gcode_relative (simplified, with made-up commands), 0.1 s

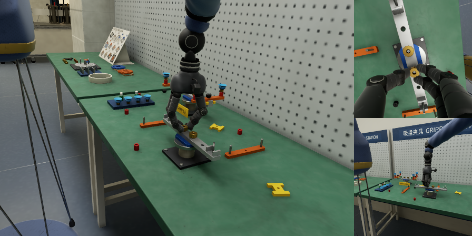R 568 -383 106, 0 -1 -100, -96 28 0, 9, tips 0 -17 176, 15 17 178, -15 12 177. Base. Camera 152 -1046 446, 46 80 -38, 88 -48 6

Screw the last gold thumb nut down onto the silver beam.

G91 G1 X0.1 Y-0.7 Z0.1 A0.1 B0.1 C-10.5 S0.0
